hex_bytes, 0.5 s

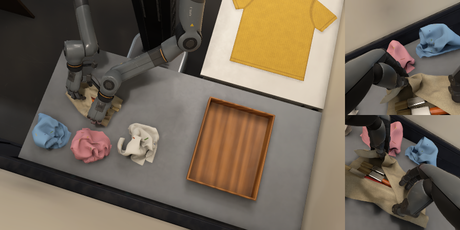R -401 1132 349, 17 98 -5, -51 4 -86, 49, tips 17 14 124, 27 80 125, 6 80 125, -16 80 121. L -353 1117 226, -34 94 -8, 28 18 94, 0, tips 16 -40 125, 24 -54 126, 6 -52 127, -13 -47 121. Base. Camera 1165, 0 98 20, 100 0 0

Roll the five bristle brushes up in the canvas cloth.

80380B8108008008007B4800800800800800800800800800800800800800800800800800800FFF800800800800800800800800800800800800800800800
